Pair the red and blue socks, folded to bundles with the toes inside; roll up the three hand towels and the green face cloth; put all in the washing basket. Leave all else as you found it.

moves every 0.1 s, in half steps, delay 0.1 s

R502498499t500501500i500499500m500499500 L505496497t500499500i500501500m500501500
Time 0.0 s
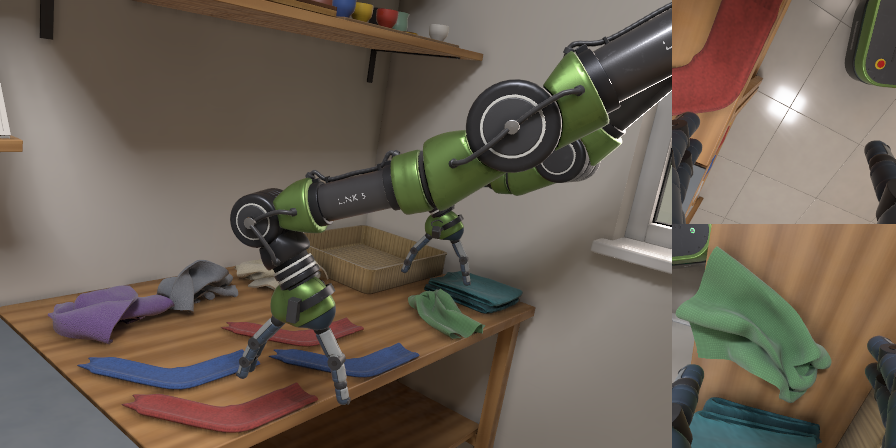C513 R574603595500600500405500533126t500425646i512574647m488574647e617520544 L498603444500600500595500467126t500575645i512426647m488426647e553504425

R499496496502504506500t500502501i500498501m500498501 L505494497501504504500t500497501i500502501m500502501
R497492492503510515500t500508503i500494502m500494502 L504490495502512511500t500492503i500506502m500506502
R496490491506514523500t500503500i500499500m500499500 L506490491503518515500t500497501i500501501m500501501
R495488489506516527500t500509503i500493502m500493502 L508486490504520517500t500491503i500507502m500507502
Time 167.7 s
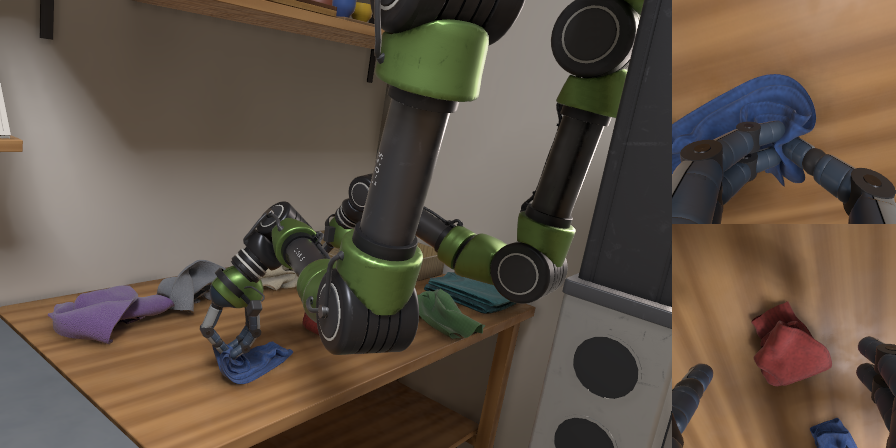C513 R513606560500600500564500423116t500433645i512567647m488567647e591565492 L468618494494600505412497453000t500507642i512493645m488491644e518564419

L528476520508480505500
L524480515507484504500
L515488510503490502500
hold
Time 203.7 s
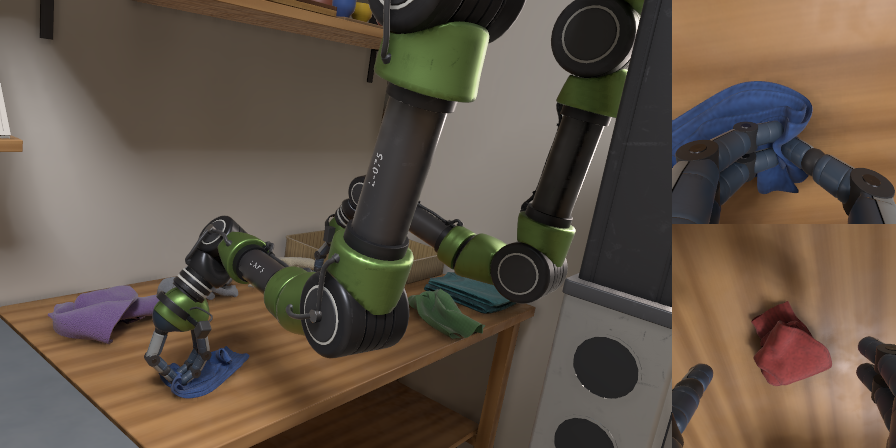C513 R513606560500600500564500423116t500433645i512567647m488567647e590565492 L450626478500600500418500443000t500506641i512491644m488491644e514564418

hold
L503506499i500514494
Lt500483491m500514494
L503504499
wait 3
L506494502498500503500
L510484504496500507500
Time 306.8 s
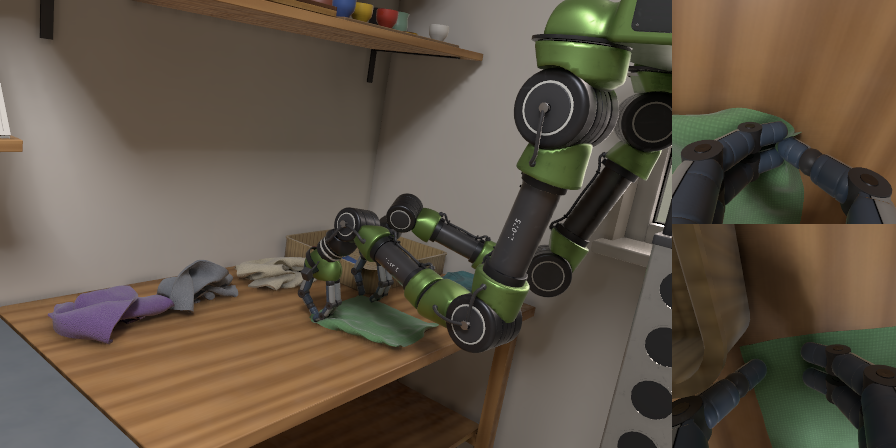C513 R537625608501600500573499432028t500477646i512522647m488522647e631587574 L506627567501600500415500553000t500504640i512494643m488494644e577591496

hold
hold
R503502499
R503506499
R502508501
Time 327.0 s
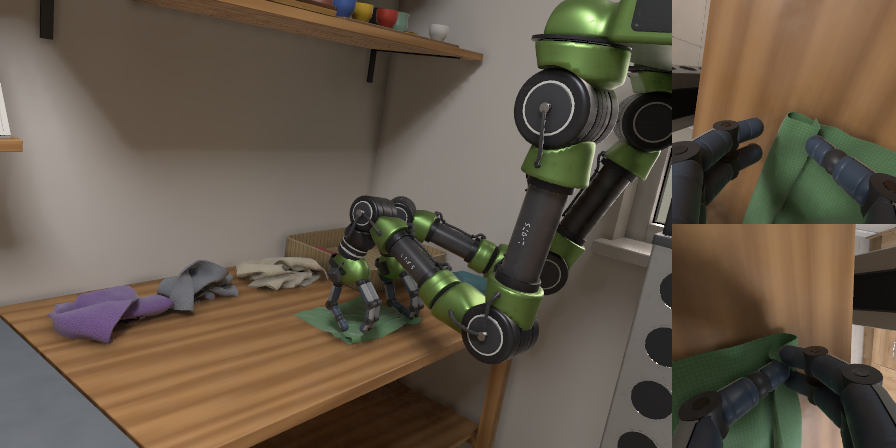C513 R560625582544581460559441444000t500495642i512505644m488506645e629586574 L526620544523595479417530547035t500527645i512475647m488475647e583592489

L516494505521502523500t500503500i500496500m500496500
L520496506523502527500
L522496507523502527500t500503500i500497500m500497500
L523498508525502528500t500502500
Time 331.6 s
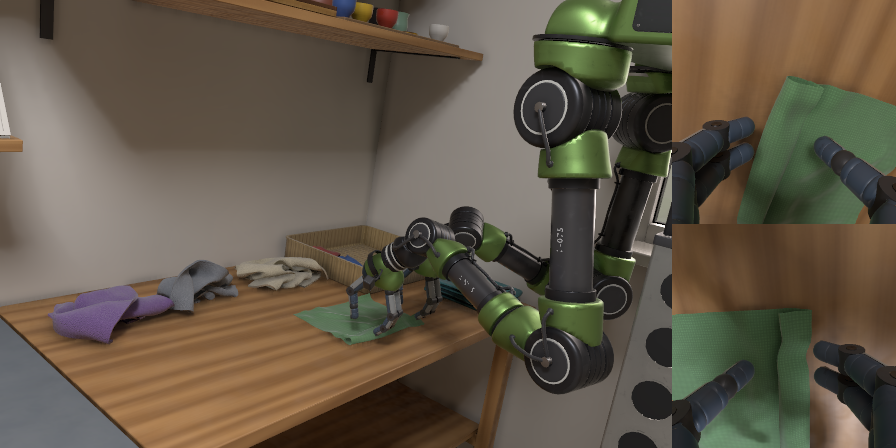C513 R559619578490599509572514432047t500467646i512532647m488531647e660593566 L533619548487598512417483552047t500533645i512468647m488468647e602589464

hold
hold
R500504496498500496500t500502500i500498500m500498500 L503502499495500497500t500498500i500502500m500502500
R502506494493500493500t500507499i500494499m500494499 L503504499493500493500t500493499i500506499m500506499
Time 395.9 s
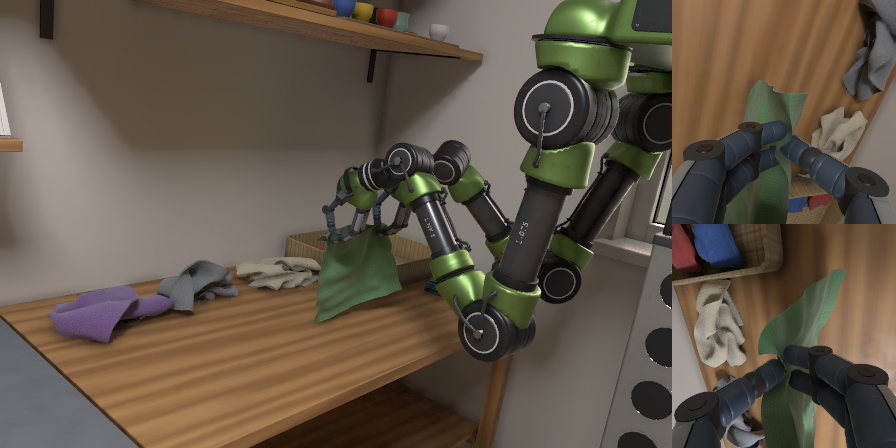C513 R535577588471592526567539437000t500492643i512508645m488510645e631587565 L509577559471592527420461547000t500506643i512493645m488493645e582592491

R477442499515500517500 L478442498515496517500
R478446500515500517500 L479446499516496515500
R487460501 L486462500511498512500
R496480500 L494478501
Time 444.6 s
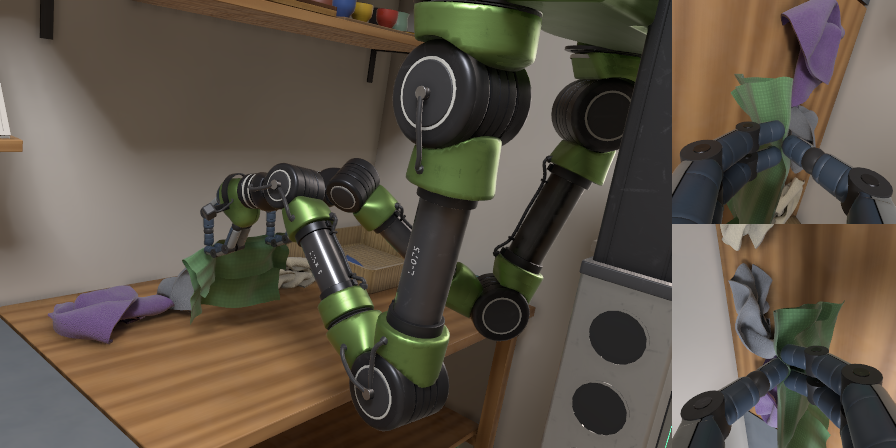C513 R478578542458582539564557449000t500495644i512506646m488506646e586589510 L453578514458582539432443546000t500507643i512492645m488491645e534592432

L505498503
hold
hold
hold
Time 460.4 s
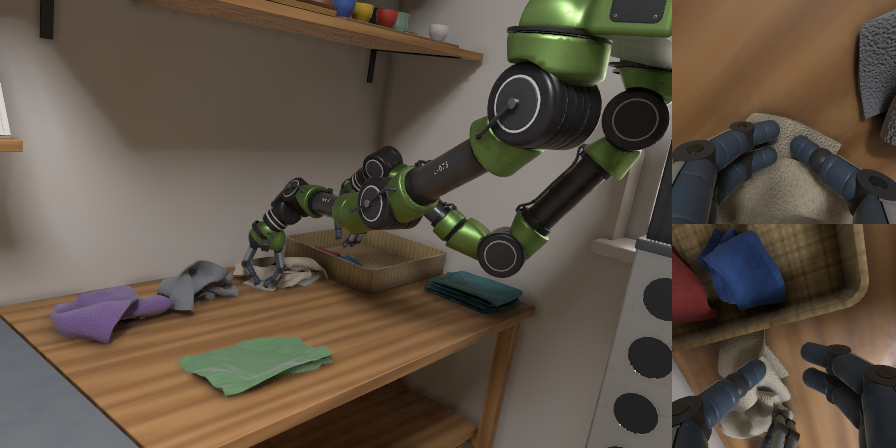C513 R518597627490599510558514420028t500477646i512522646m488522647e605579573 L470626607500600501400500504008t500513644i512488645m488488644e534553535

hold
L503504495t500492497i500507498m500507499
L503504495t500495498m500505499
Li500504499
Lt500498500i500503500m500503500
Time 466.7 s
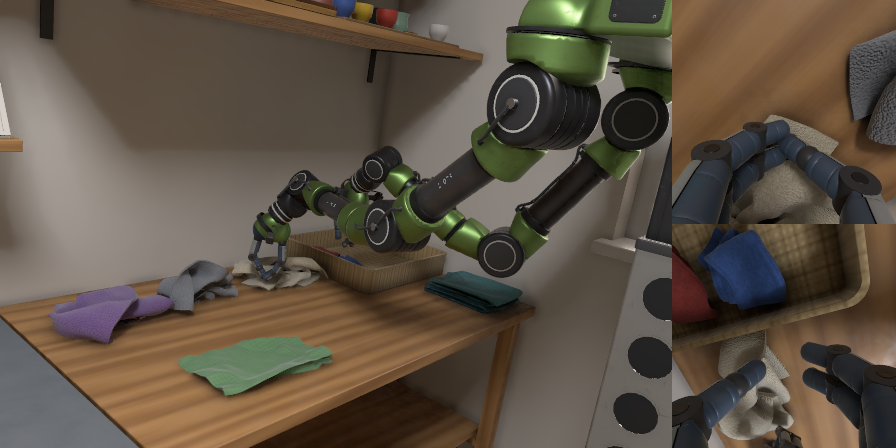C513 R518597627490599510558514420028t500477646i512522646m488522647e605579573 L472620604497600503400497504000t500504645i512496647m488496647e538562529

L499498502499502494500t500505500i500496500m500496500
L499500502500502493500t500511501i500490500m500490500
L499500502500502493500t500504500i500496500m500496500
L500500500498502492500t500509500i500491500m500491500
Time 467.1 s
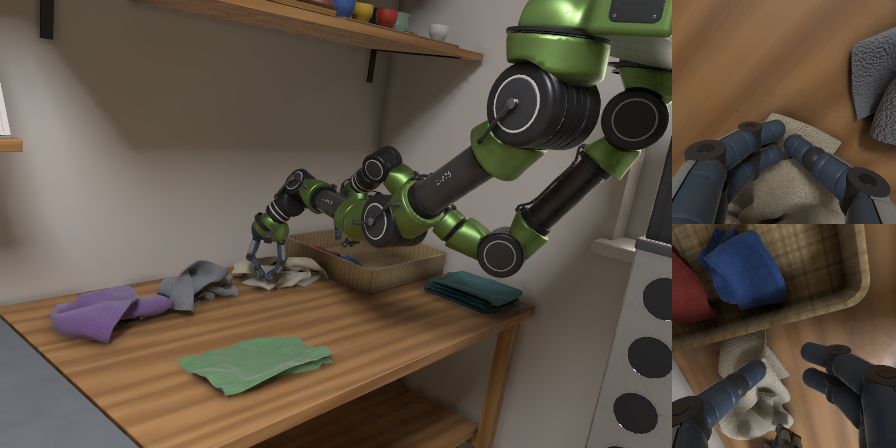C513 R518597627490599510558514420028t500477646i512522646m488522647e605579573 L472620605501600502400501505002t500510645i512491647m488491647e536560530

L501500503t500503500i500496500m500496500
L501498503497500493500t500507500i500492500m500492500
L501500503500500493500t500504500i500496500m500496500
L499498502500502493500t500507500i500493500m500493500
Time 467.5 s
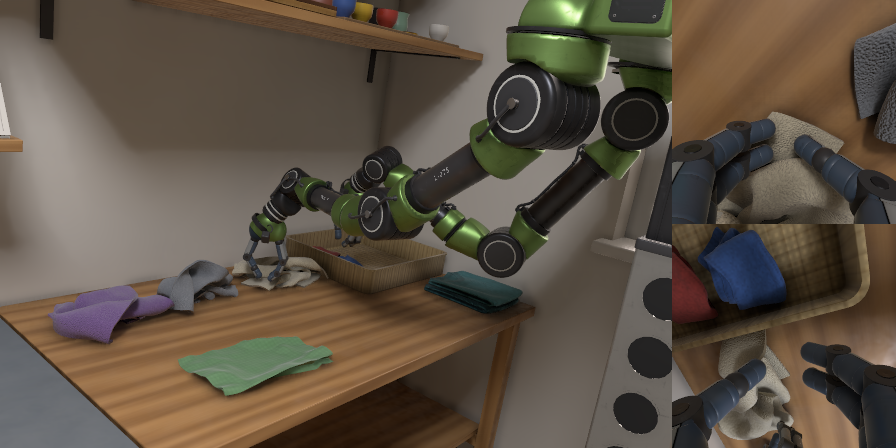C513 R517597627490599510558514420028t500477646i512522646m488522647e605579573 L471620605505600501400505506016t500517645i512484647m488484647e534557532

L500500500500502493500t500504500i500496500m500496500
L500502500497502493500t500505500i500494500m500494500
L502504501497502493500
L502508501
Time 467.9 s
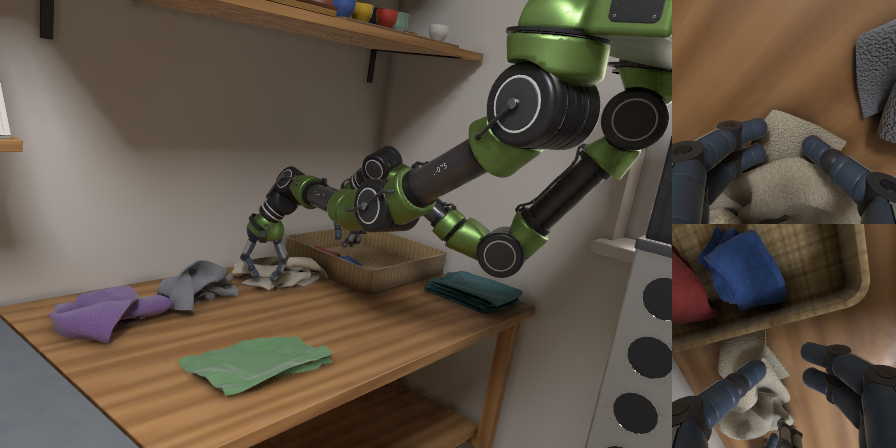C513 R518597627490599510558514420028t500477646i512522646m488522647e605579573 L471621606510600500401510507029t500524645i512478647m488478647e532553534

L503512499
L502518497501500498500t500501500
L502520497
L502514497
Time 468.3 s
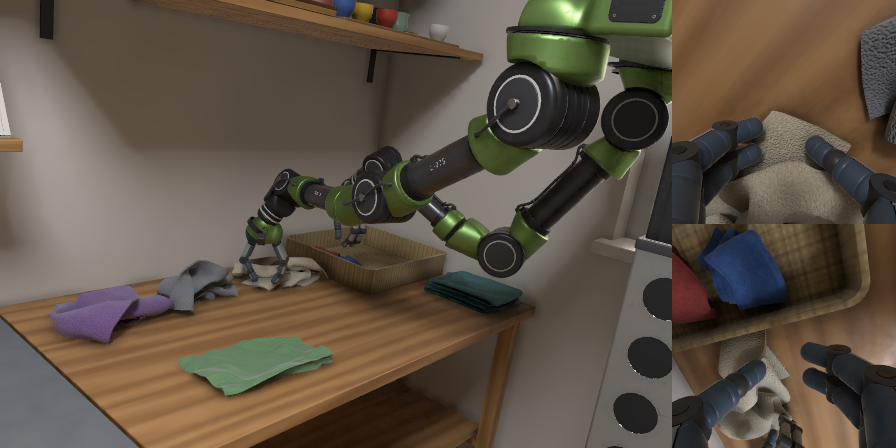C513 R518597627490599510558514420028t500477646i512522646m488522647e605579573 L471623606512599499401512507034t500526645i512475647m488475647e531550535

hold
hold
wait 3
L503498495
hold
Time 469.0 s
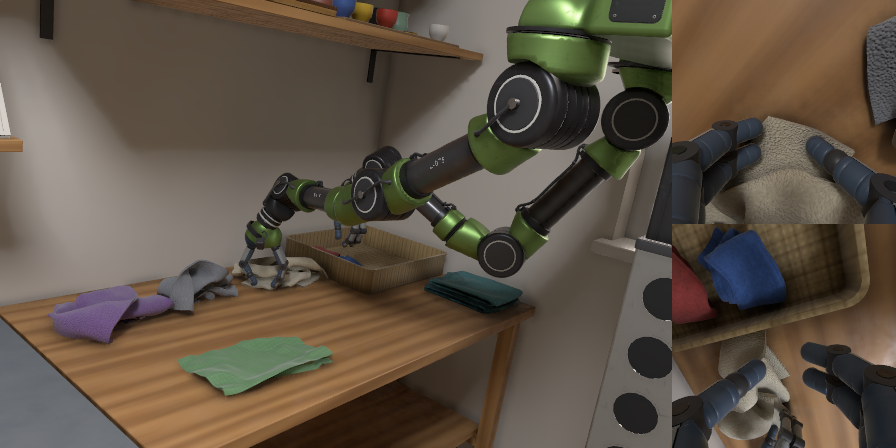C513 R518597627490599510558514420028t500477646i512522646m488522647e605579573 L471625606512599499401512507034t500526645i512475647m488475647e530549536

hold
hold
hold
L502500497
L502504497
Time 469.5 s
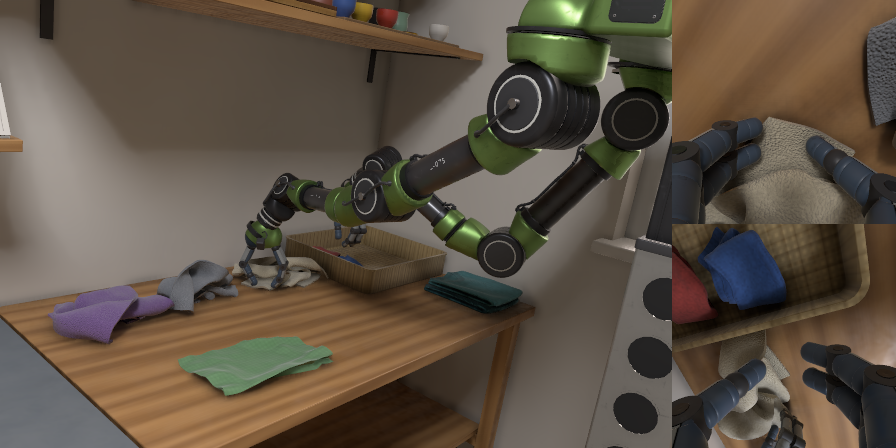C513 R518597627490599510558514420028t500477646i512522646m488522647e605579573 L471625606512599499401512507034t500526645i512475647m488475647e531550535

L502508497t500500501
L505510496
L505508496
Lt500500501
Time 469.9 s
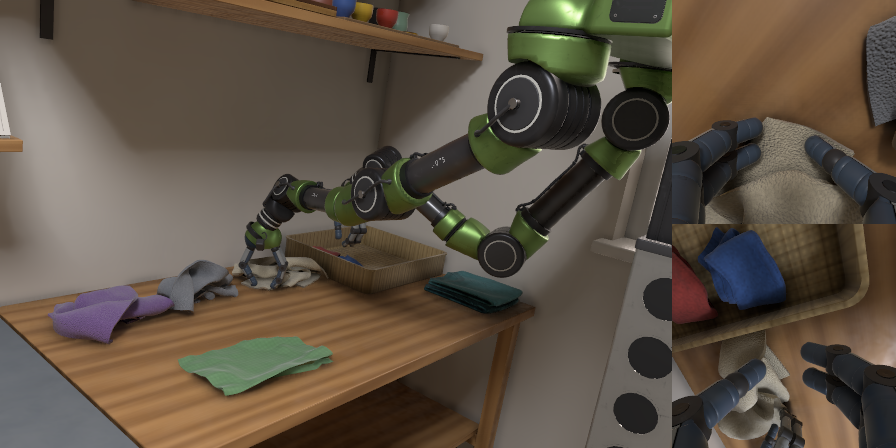C513 R518597627490599510558514420028t500477646i512522646m488522647e605579573 L471626606512599500401512507034t500525646i512475647m488474647e530549536

Lt500496499i500503499m500503499
L508508495t500492498i500506499m500506499
L510508495t500488496i500510498m500510498
Lt500484494i500513496m500514496
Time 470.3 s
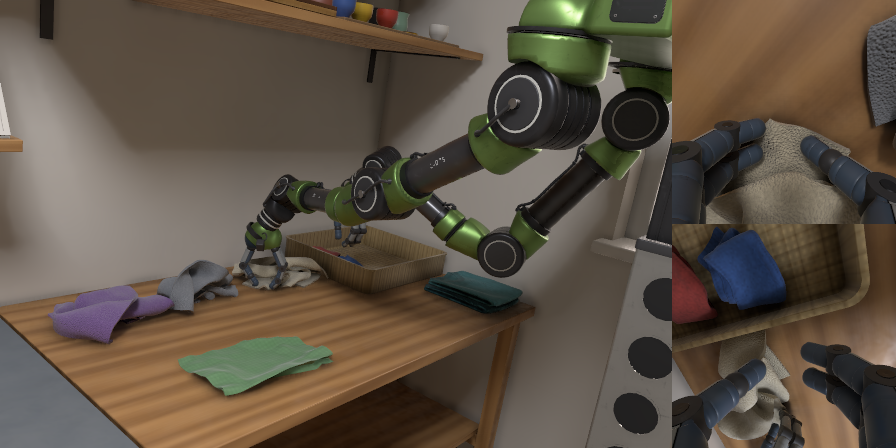C513 R517597627490599510558514420028t500477646i512522646m488522647e605579573 L471626606511599499401511507025t500520644i512478646m488477646e530549536

L509504494t500486495i500512496m500513496
L508504495t500491497
L508504495t500496500i500505500m500506500
L508504495t500498500i500504500m500504500
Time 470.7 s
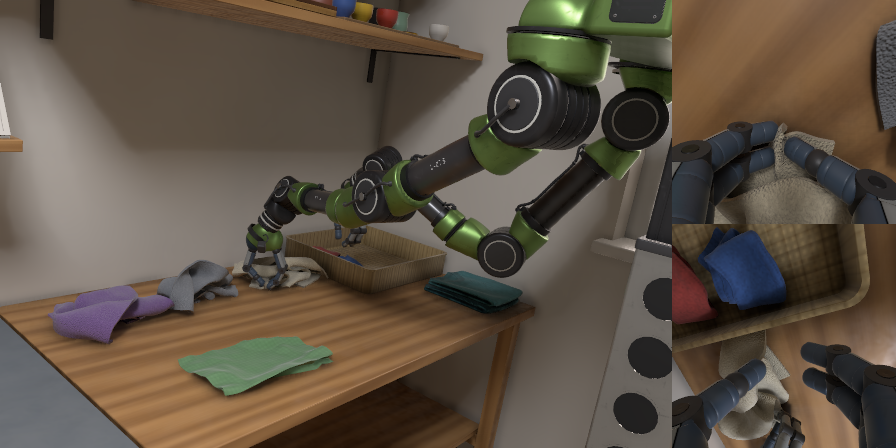C513 R518597627490599510558514420028t500477646i512522646m488522647e605579573 L472627606512599499401512507004t500509640i512488643m488487643e531550535

L508506495t500497500
L508508495t500495499i500505499m500505499
L508508495
L510510495t500492498i500508498m500507499
Lt500490495i500510496m500509497
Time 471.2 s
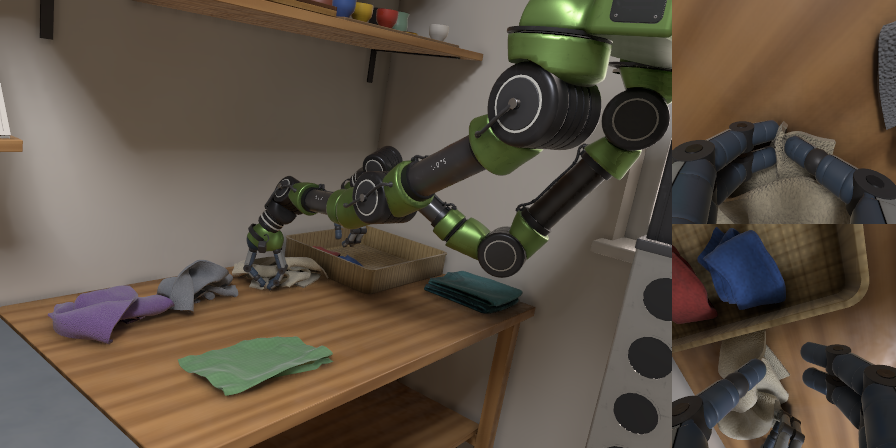C513 R518597627490599510558514420028t500477646i512522646m488522647e605579573 L472627606512599500401512507003t500509642i512488645m488489644e531550535

L510508495t500488495i500511496m500510497
L510508495t500487494i500512495m500510496
L510510495
L510510495
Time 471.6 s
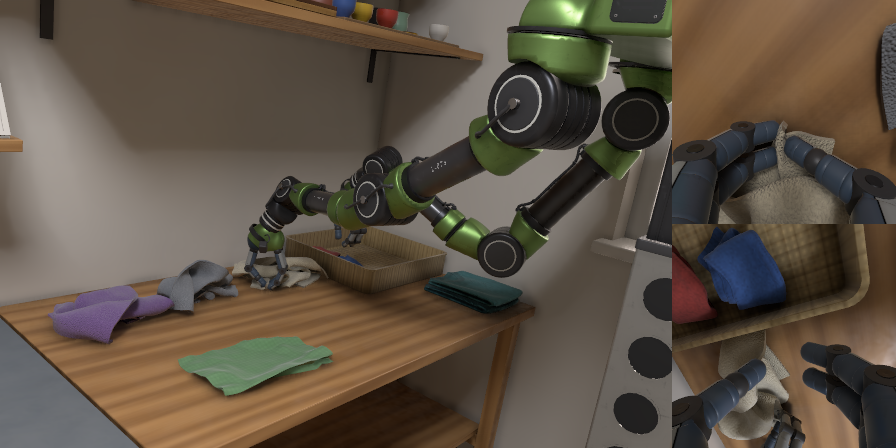C513 R518597627490599510558514420028t500477646i512522646m488522647e605579573 L473627606512599500401512507002t500508642i512489644m488490644e532551535

L512508496
hold
L510508495
hold
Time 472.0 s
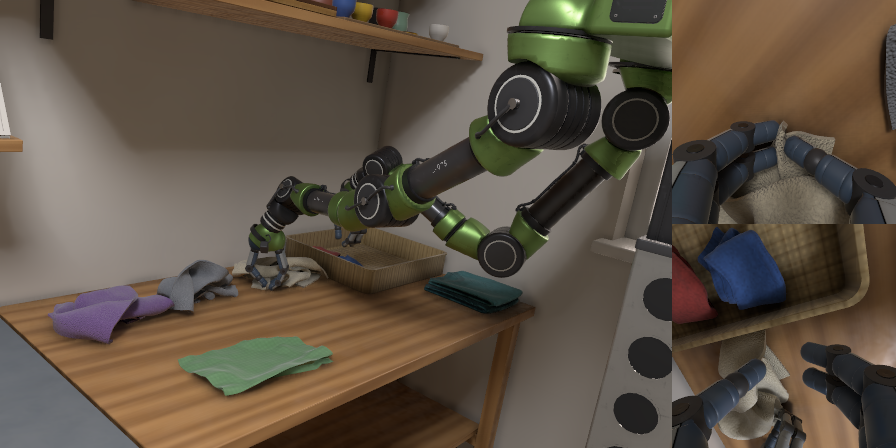C513 R518597627490599510558514420028t500477646i512522646m488522647e605579573 L474627606512599500401512507002t500508642i512489644m488490644e532552535

hold
hold
L512486489498494506500
L515464481499486513500
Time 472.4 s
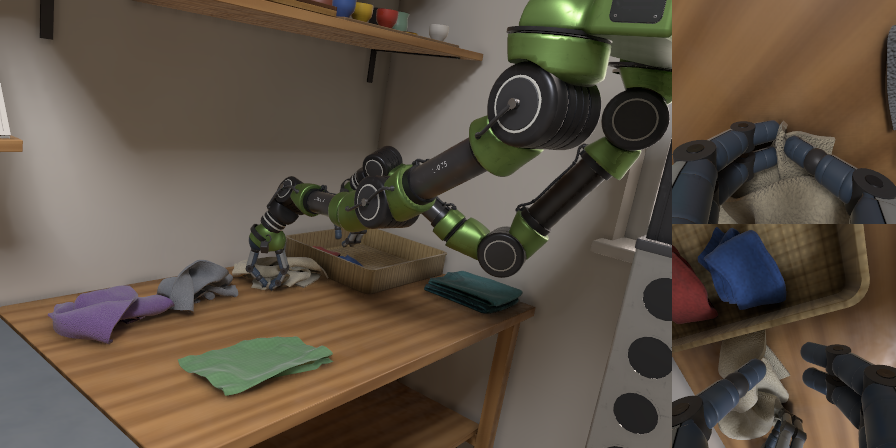C513 R518597627490599510558514420028t500477646i512522646m488522647e605579573 L474627606512599500401512507002t500508642i512489644m488490644e532552535

L516444472498482518500
R502496497 L516434468500480519500m500510496
R504496493 L518436457500476514500
R504498491 L520440451504470509500
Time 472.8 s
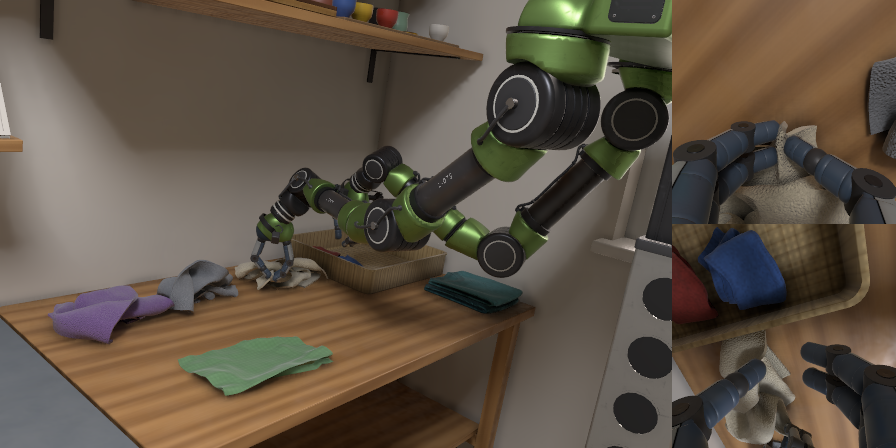C513 R518597627490599510558514420028t500477646i512522646m488522647e605579573 L476618602502600500400502496002t500508642i512489644m488490644e538562529

R504500491 L522444443503468507500
R505500489 L523446439504466505500m500511496
R506498487499500502500 L525448435504468505500
R508498484 L526452434505466503500
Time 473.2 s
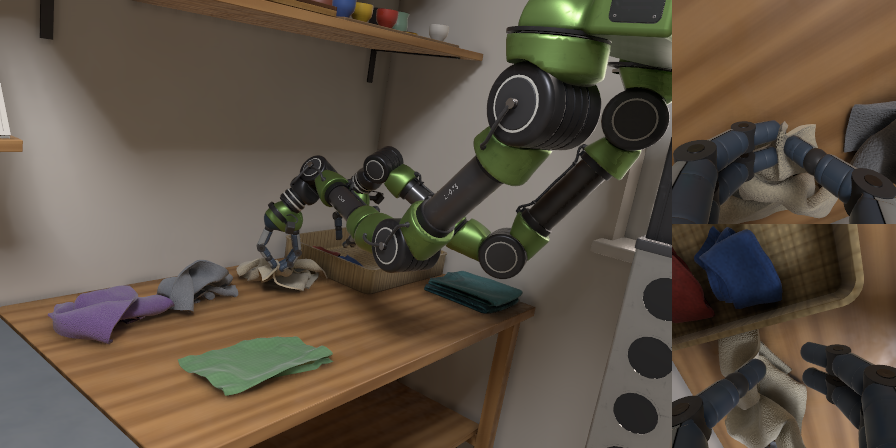C513 R518597625490599510558514420028t500477646i512522646m488522647e606579573 L479609592497600503403498478002t500508642i512489644m488490644e543569523

R509498479 L525458431503466502500
R511498476 L526464429503464499500t500487494
R510498473 L529470426501462498500
R511498472 L529476428499464497500
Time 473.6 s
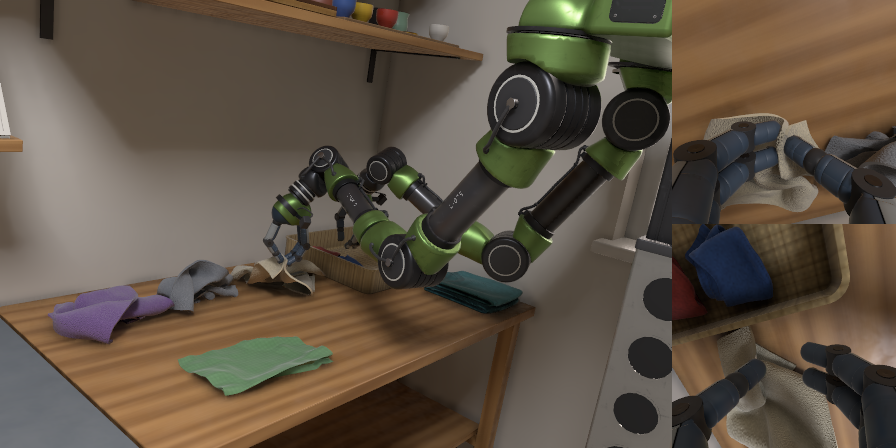C513 R519597622489599510558514420028t500477646i512522646m488522647e607580571 L483601580495600505409497458001t500508642i512489644m488490644e546575517

R509498479 L521484449499474497500i500512496
L512492474
hold
L502500497t500486494i500512495m500511496
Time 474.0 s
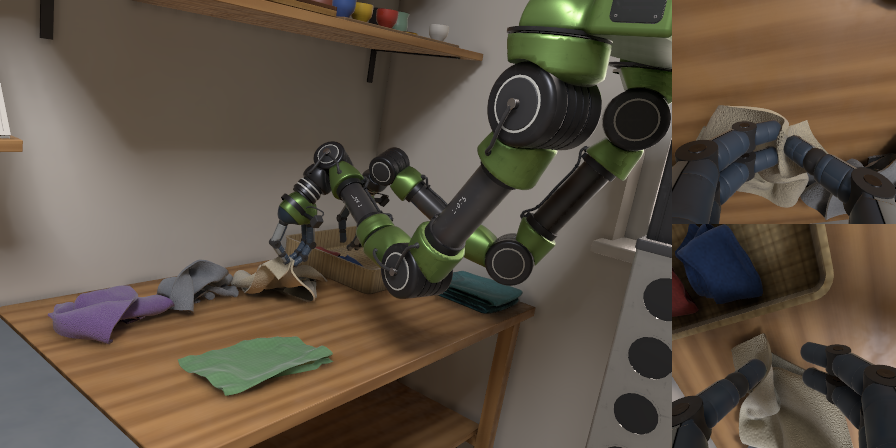C513 R521596619489599510558514420028t500477646i512522646m488522647e608582569 L487599573495600505416498446001t500508642i512490645m488490644e548578513

hold
Lt500486493
Li500513495m500512495
Lt500486493
hold
R503500499
R509500497 L503476502504502505500
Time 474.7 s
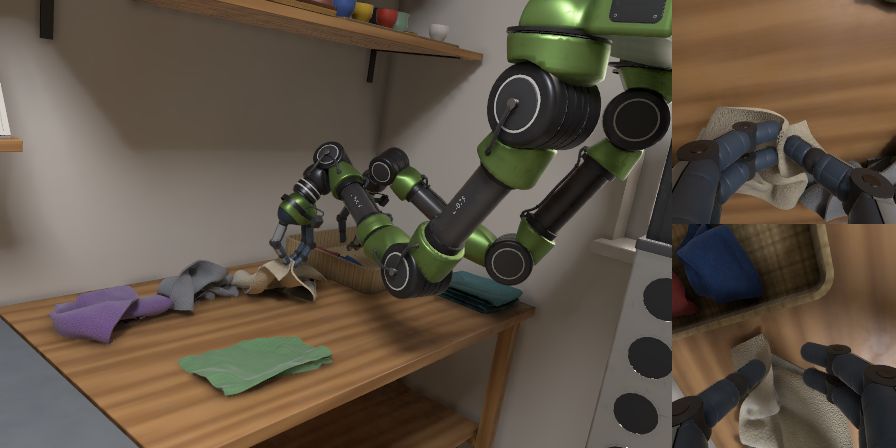C513 R520597619490599510558514420028t500477646i512522646m488522647e608582569 L487599572496600504416499446001t500508643i512490645m488490645e548578513

R520498494500498500500 L508444505510504511500
R529498492 L512418508513504518500
R533498490 L515406510514504519500
R533500490498498499500 L514404511516506520500
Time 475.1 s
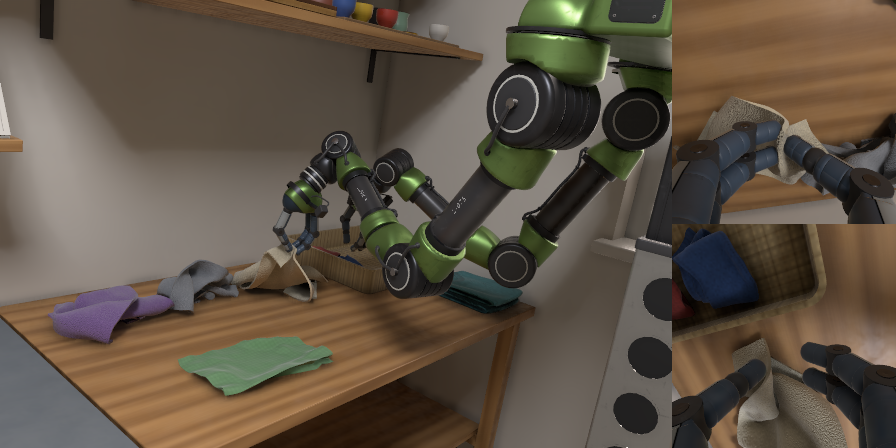C513 R524597618489599510559514420028t500477646i512522646m488522647e610583569 L487590574489599510415496447001t500508643i512490645m488490645e548578513

R533500490 L514404511516506520500
R533500490500496500500 L512406510516506520500
R533498490 L512404510516506520500m500512495
R534498491 L512404510516506520500
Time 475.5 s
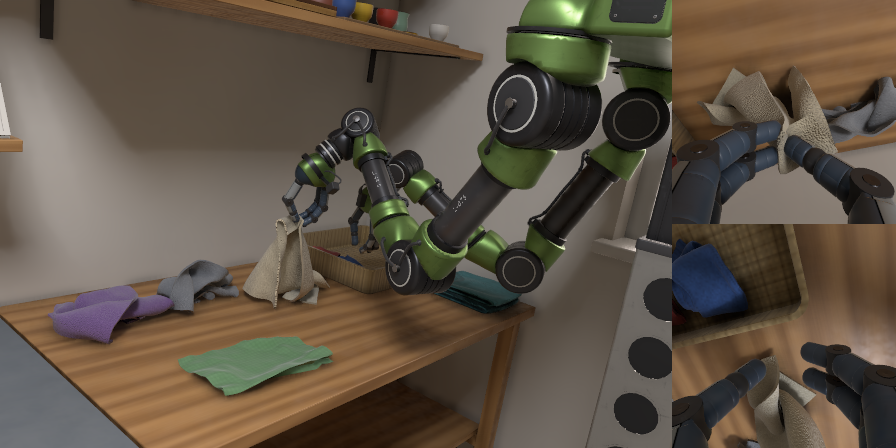C513 R529597617489599509560514421028t500477646i512522646m488522647e615585567 L489573576478596520414491450001t500508643i512490645m488490645e550577516

R533498490500498500500 L512404510514506519500
R526500493 L511428509512504515500
L505458503
L503484499502500504500
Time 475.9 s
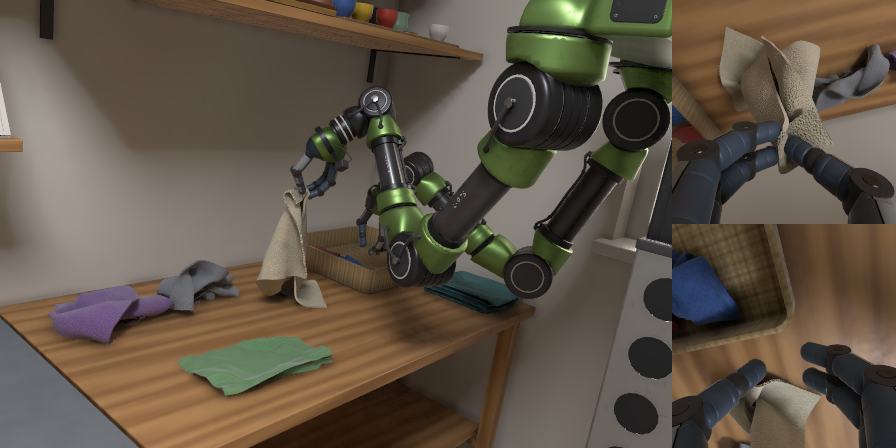C513 R534597615489599509561514422028t500477646i512522646m488522647e619587566 L491559578469591528414486451001t500508643i512490645m488490645e550574520

L501496498
hold
hold
hold
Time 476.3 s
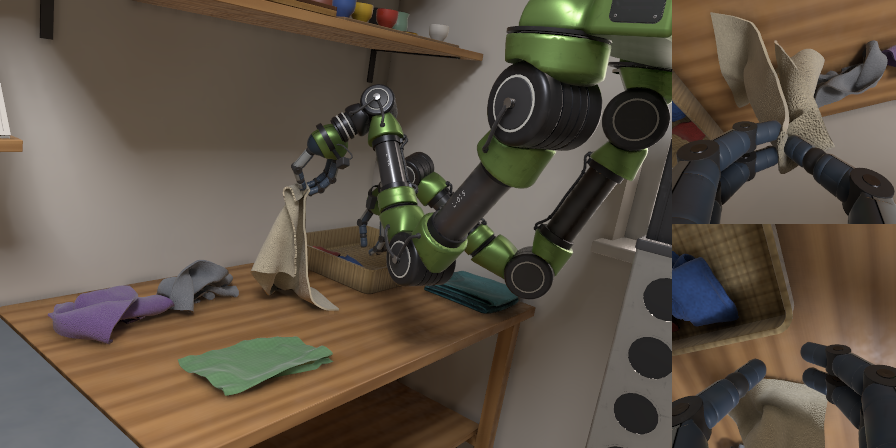C513 R534597615489599509561514422028t500477646i512522646m488522647e619587566 L491558578468591528414485451001t500508643i512490645m488490645e550574520

hold
hold
hold
hold
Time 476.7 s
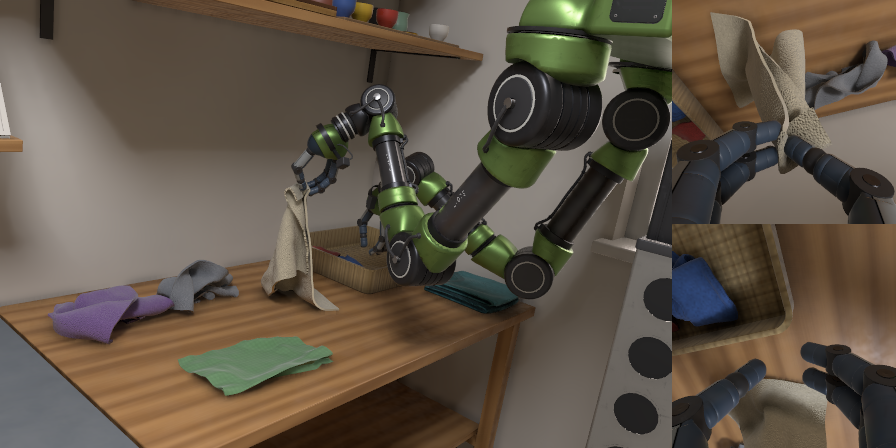C513 R534597615489599509561514422028t500477646i512522646m488522647e619587566 L491558578468591528414485451001t500508643i512490645m488490645e550574520

hold
hold
hold
hold
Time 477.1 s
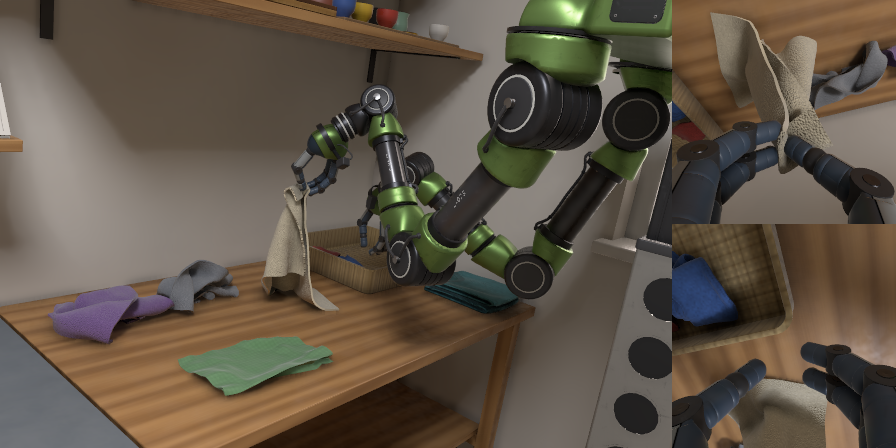C513 R534597615489599509561514422028t500477646i512522646m488522647e619587566 L491558578469591528414485451001t500508643i512490645m488490645e550574520

hold
hold
hold
hold
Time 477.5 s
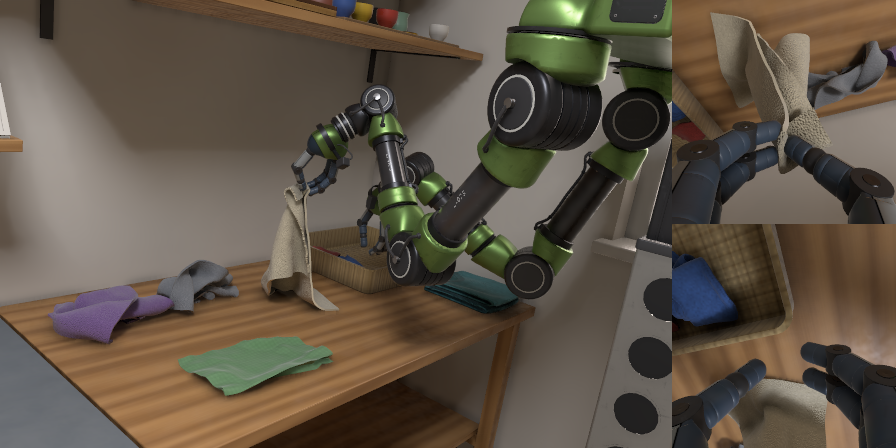C513 R534597615489599509561514422028t500477646i512522646m488522647e619587566 L491558578469591528414485451001t500508643i512490645m488490645e550574520

hold
hold
hold
hold
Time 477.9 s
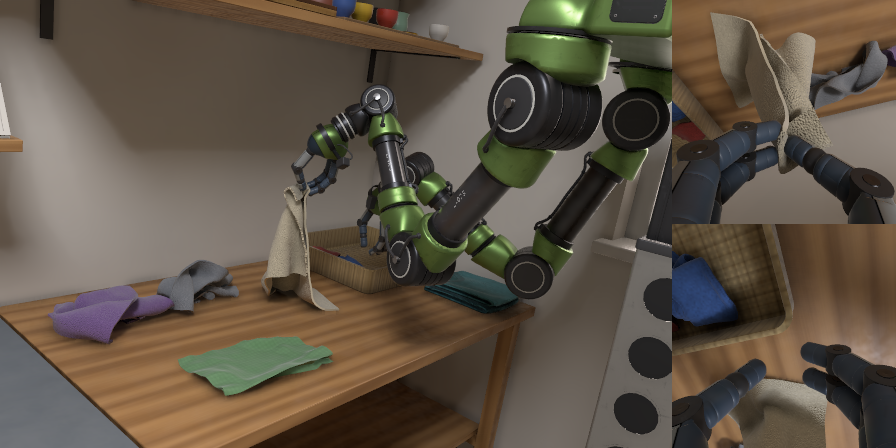C513 R534597615489599509561514422028t500477646i512522646m488522647e619587566 L491558578469591528414485451001t500508643i512490645m488490645e550574520

hold
hold
hold
hold
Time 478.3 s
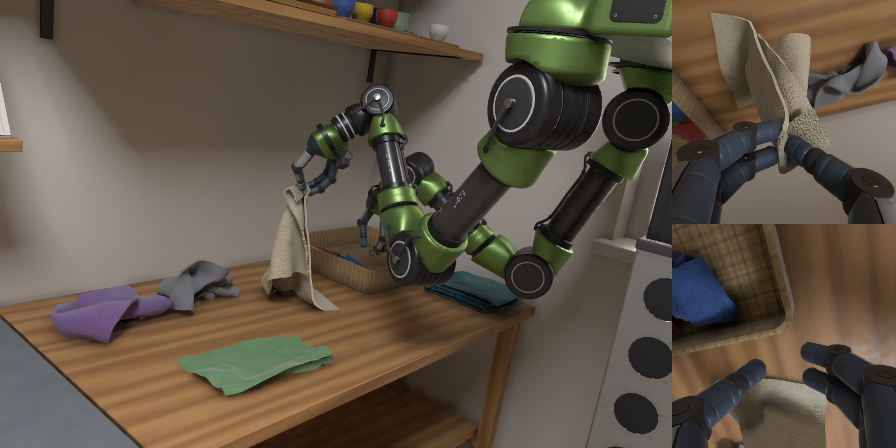C513 R534597615489599509561514422028t500477646i512522646m488522647e619587566 L491558578468591528414485451001t500508643i512490645m488490645e550574520

hold
hold
hold
hold
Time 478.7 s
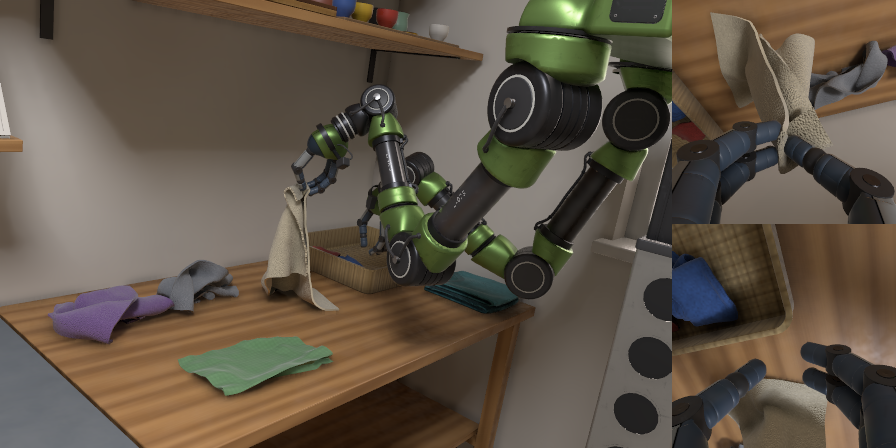C513 R534597615489599509561514422028t500477646i512522646m488522647e619587566 L491558578468591528414485451001t500508643i512490645m488490645e550574520

hold
hold
hold
hold
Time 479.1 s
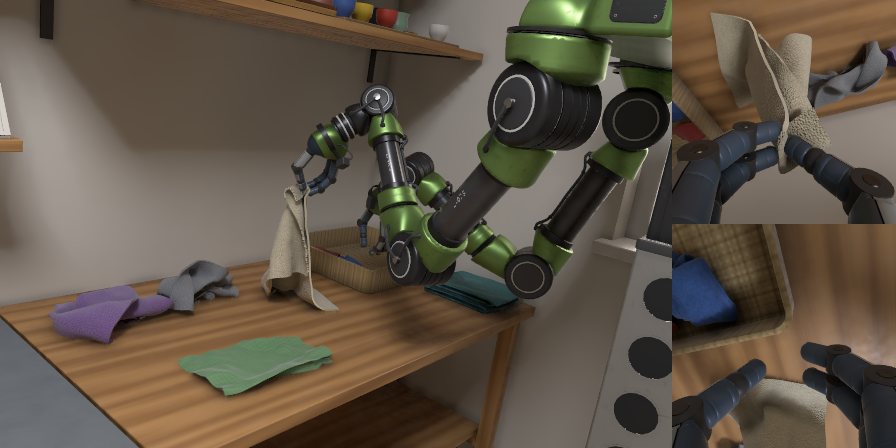C513 R534597615489599509561514422028t500477646i512522646m488522647e619587566 L491558578469591528414485451001t500508643i512490645m488490645e550574520

hold
R528492508500504500500 L512474500502508511500
R554486520500510500500 L521452501506514520500
R573482528499514502500 L528434504506520528500m500512495
R579480529499514502500 L529428502508520529500
